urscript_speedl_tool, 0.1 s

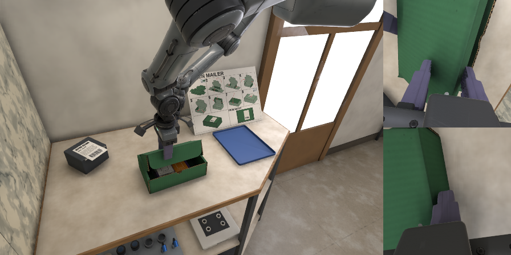R -109 592 721, -26 88 -40, -41 28 87, 0. L -81 505 603, -5 99 10, 43 11 -90, 44. Base. Camera 1449, 1 56 83, 100 -3 0

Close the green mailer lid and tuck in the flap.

speedl(in_tool([0.000, 0.000, 0.000, 0.00, 0.00, 0.00]), a=5) # right
rq_move(255) # right
speedl(in_tool([0.001, -0.013, 0.005, 0.25, 0.00, -0.01]), a=5) # left
rq_move(144) # left
set_base([0.000, 0.000, 0.00])
